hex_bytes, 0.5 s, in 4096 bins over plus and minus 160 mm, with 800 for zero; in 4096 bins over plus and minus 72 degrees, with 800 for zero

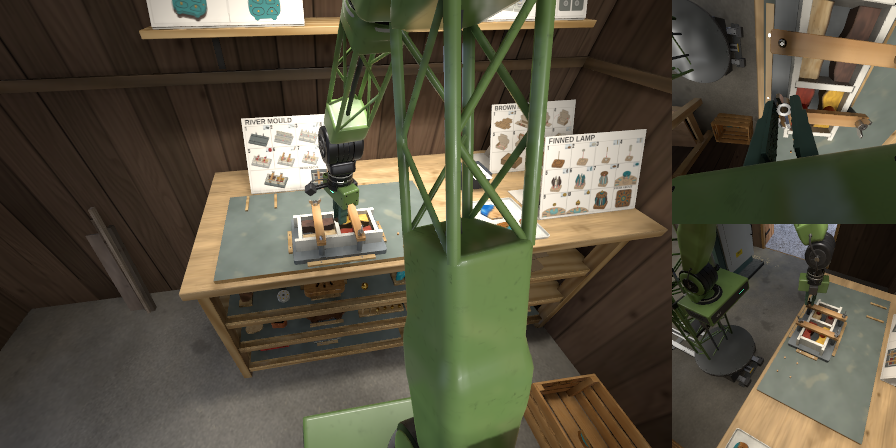R 12 532 602, 1 100 0, -50 0 87, 17. Base. Camera 1533, 0 67 74, 100 0 0

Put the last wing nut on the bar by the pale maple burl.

A7B8939767FF80A705FFF800800800
